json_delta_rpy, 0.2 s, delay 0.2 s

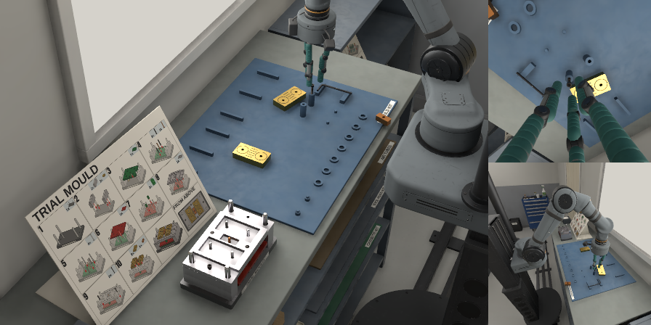R 476 -192 103, 0 1 -100, 3 100 1, 27. Base. Camera -127 1411 1331, 34 -66 -67, -89 -45 -1

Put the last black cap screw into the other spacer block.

{"arm": {"position": {"x": -0.1, "y": -0.2, "z": -5.1}}}
